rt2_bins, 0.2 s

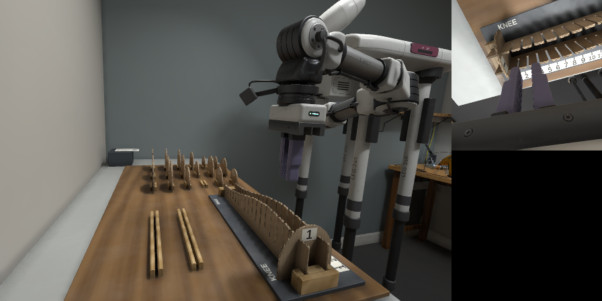R 605 437 188, 0 -1 -100, -7 -100 1, 14. Base. Camera 842 786 286, -31 -94 -16, -95 30 5

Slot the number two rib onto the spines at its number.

0 140 85 125 129 127 105 223 128 128 128
